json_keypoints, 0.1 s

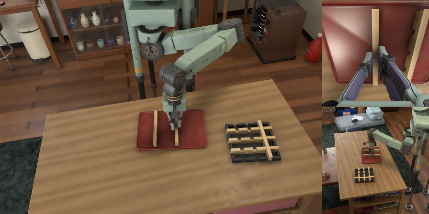R 599 145 40, 0 0 -100, 16 -99 0, 11. Base. Camera 1330 286 906, -67 -18 -72, -17 98 -8
{"arm": {"points": [599.1, 145.6, 159.9, 597.0, 160.9, 39.9, 601.9, 130.1, 39.9]}, "base": [0.0, 0.0, 0.000]}

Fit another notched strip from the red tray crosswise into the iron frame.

{"arm": {"points": [599.1, 145.6, 165.9, 597.9, 155.4, 45.9, 601.0, 135.6, 45.9]}, "base": [-0.1, -0.3, 0.000]}
